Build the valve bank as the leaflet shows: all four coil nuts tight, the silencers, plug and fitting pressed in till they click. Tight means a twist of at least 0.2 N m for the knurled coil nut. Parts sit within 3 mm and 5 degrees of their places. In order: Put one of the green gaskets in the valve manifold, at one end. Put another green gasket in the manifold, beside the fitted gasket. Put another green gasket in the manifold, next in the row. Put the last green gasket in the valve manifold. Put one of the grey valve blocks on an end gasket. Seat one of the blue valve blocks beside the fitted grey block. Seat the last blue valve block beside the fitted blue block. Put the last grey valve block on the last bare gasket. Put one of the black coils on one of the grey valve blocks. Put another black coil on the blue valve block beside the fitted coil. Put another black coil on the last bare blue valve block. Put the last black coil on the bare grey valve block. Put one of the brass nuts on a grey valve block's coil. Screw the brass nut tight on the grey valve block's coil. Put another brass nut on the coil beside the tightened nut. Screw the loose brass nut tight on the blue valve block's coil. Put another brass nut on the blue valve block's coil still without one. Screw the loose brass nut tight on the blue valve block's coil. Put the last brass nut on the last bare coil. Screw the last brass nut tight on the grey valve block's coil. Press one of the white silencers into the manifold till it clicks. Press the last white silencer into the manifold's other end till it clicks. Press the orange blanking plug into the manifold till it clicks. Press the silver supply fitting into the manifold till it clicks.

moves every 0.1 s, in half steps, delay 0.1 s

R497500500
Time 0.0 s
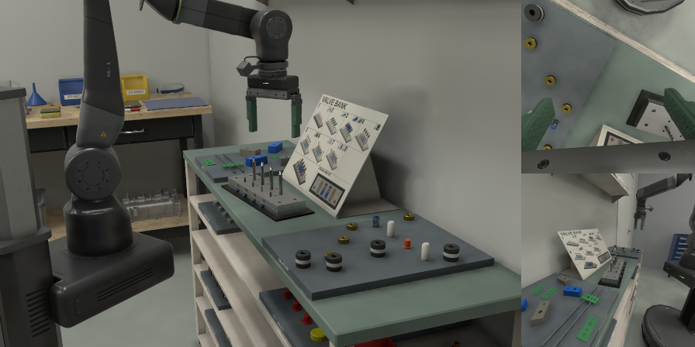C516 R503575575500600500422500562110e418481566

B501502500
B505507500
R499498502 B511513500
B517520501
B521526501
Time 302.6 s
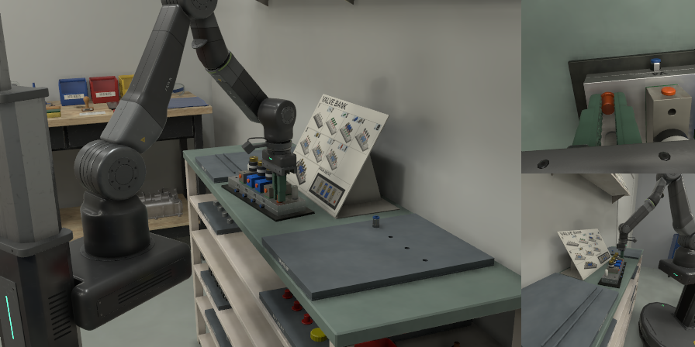C516 R507631624500600500455500589012e457498599

hold
R500492497
R506464492
R521440484
R549448465
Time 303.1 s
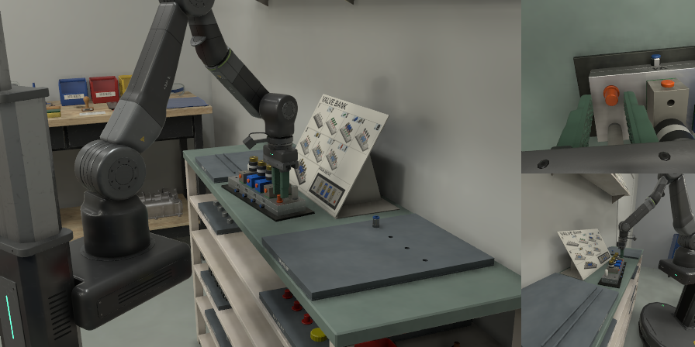C516 R508625622500600500455500589031e455496597

R576470448
R588488440
R590500439
R590504439
R590504437
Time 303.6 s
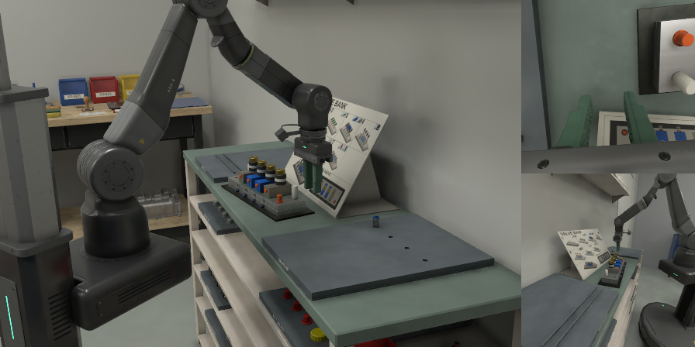C516 R530620608499600500455499589031e464498589

R589502438500498497500
R589502438
R586504441
R581508445
R565512455
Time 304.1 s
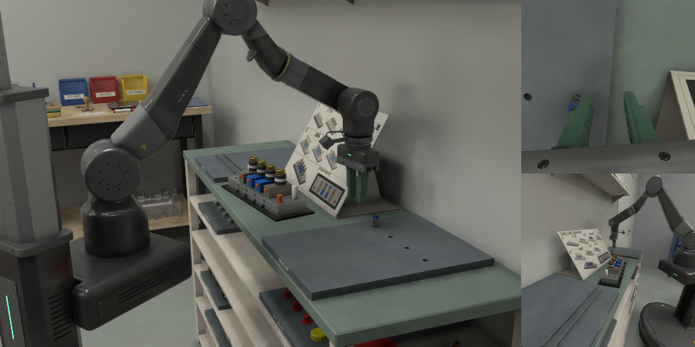C516 R556622591500600500454500589031e480507583

R545514467
R521510484
hold
hold
hold
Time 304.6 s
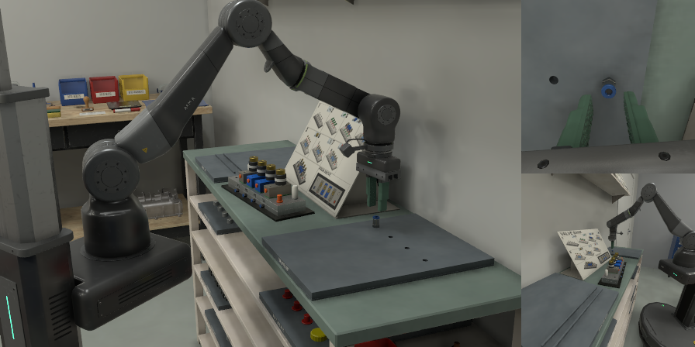C516 R564624585500600500454500589031e488513580

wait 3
R497496500
hold
R497498500
hold
hold
R497510500
R497530500
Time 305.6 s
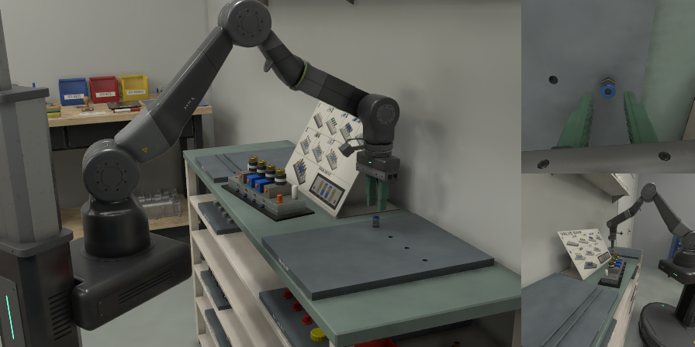C516 R564624585500600500454500589031e488513580

R497542500
R497540500
R496526499
hold
hold
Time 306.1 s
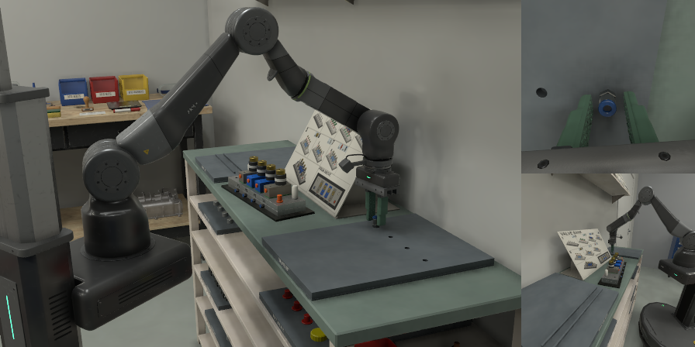C516 R564634585500600500454500589031e491517581

hold
hold
R498498499500500500469
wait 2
R497498500
hold
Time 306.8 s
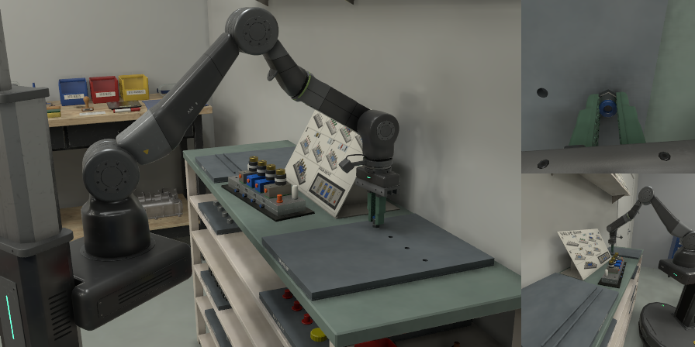C516 R564634585500600500454500589016e491517581

hold
R497492500
R497470500
R492446504
R469434519
R445434536
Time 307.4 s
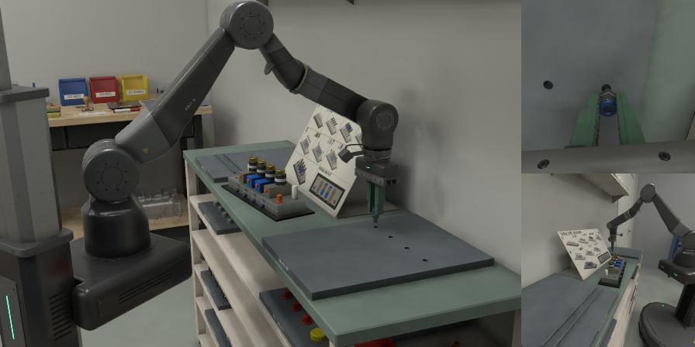C516 R563626586500600500454500589016e489514580

R430440549
R419450555
R415458557
R416460558
R418462563
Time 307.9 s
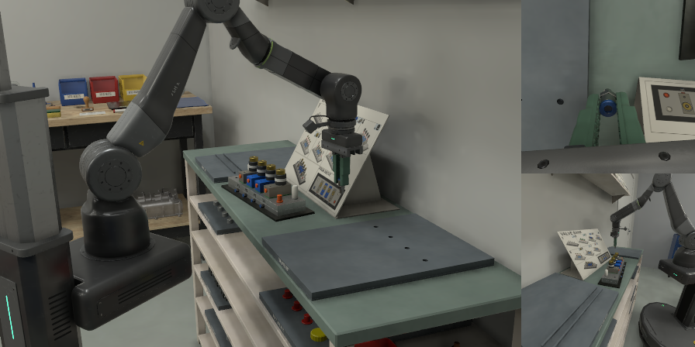C516 R542612601501600500454500589016e470500584

R419466568
R421474572
R424480575
R427484580
R430490583
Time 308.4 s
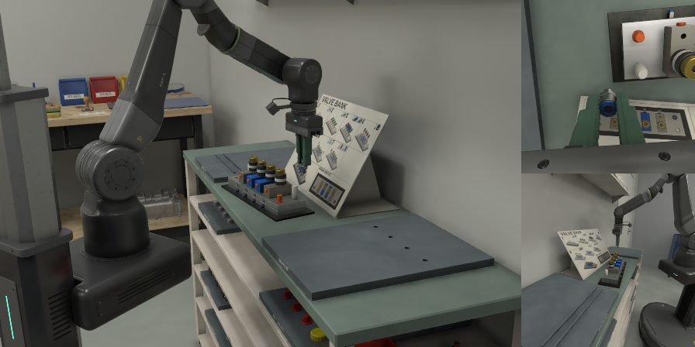C516 R521604621500600500454501589016e454492588

R433494585
R435498586
R435498589
R435498589
R437498588
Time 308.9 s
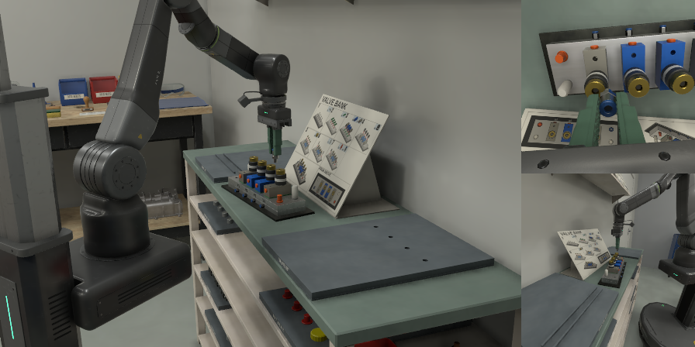C516 R503603645500600500454501589016e444492596

R435500586
R435500586
R438498586
R439500585
R440508580
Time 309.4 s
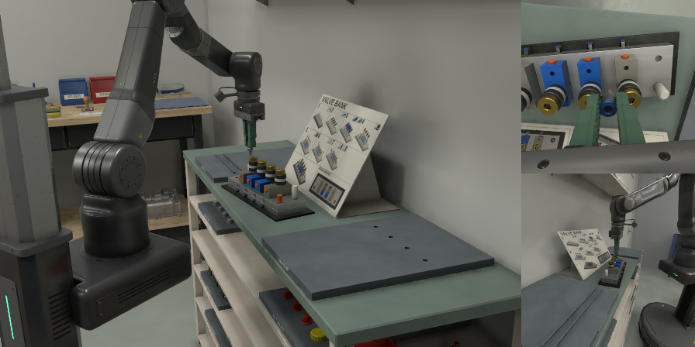C516 R485603670500600500454501589016e438495607

R449526569
R462544554
R479560529
R494568508
R500566497
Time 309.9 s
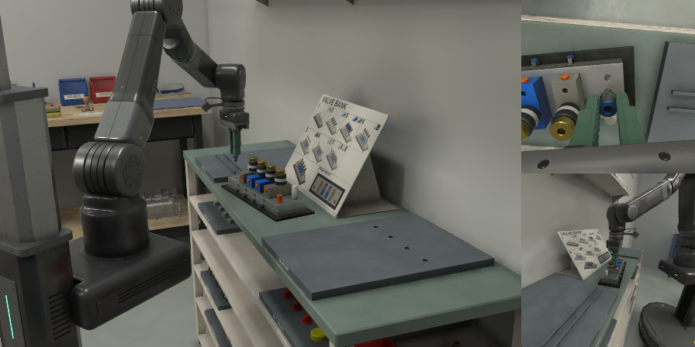C516 R475615685500600500454500589016e435502620

R500554497
R500530497
hold
hold
hold
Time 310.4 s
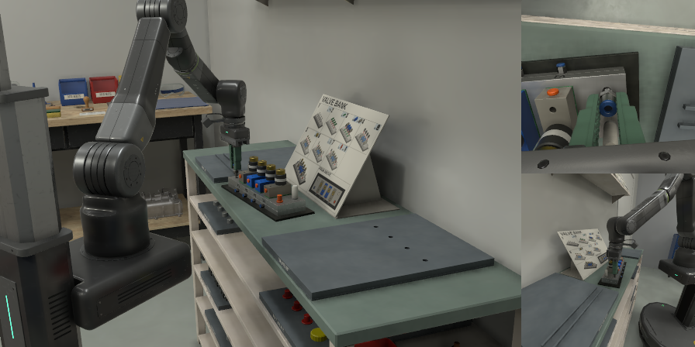C516 R475625685500600500454500589016e436506625

hold
hold
R501498496
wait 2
R501500498
R501502498
R501504498
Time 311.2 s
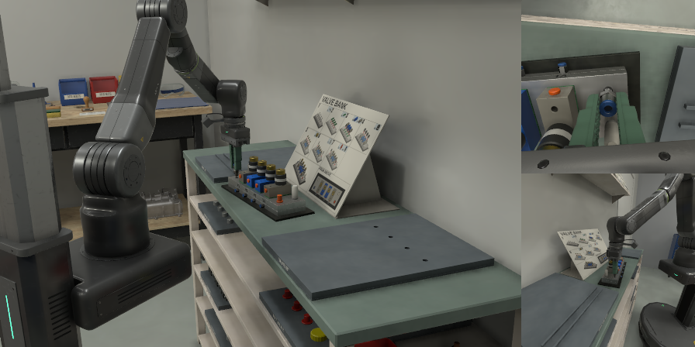C516 R475625684500600500454500589016e437506625

R500510497
R500512497
R500508497
hold
hold
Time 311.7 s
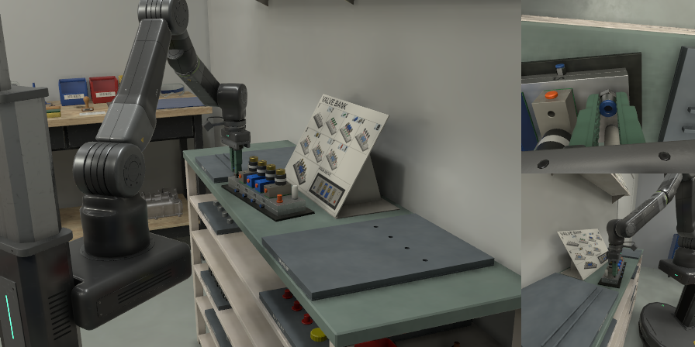C516 R475628684500600500454500589016e437508626

R500506497
R500516497
R500518497
R500518497
R500520497
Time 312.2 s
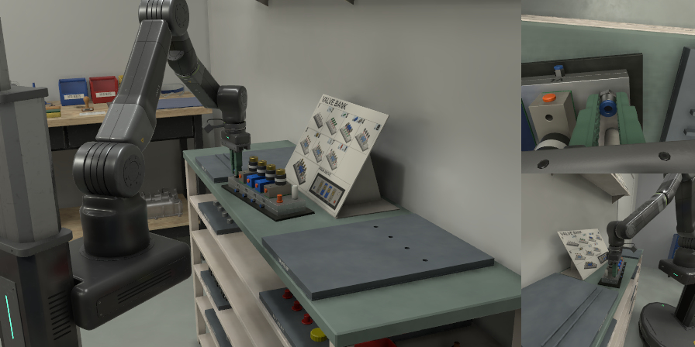C516 R475629684500600500454500589016e437508627

R500520497
R500514497
R500508497
R500502497
R500496497
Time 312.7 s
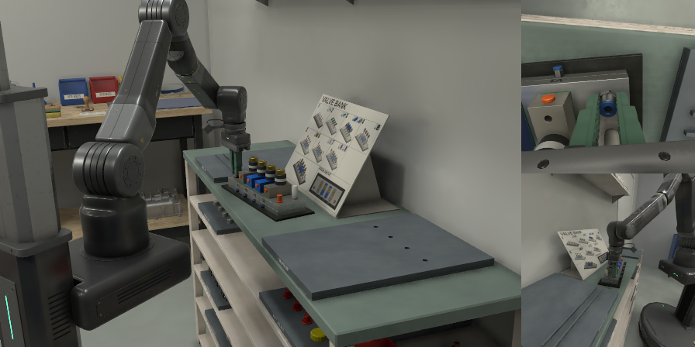C516 R475629684500600500454500589016e437509627

hold
hold
R500496497500500500510
R500496497500500500508
hold
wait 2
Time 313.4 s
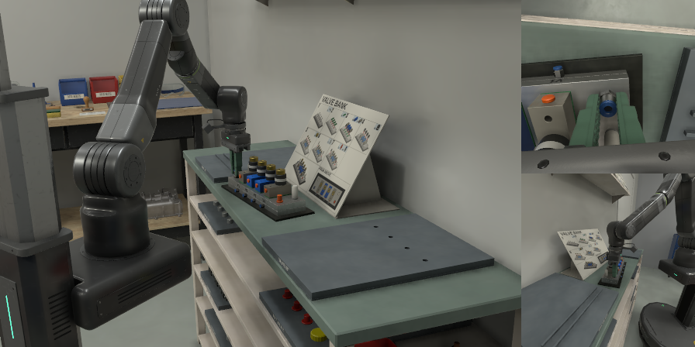C516 R475629684500600500454500589021e437508627

hold
R498484499
R493456497
R488428493
R484414492
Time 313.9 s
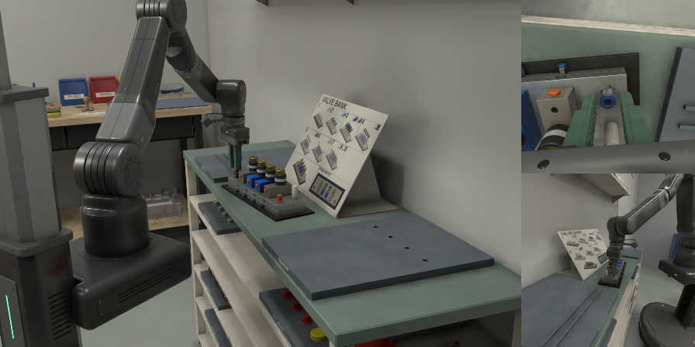C516 R474622684500600500454500589024e436506624

R481406492
R478404492
R476404491
R478406490
R481414492
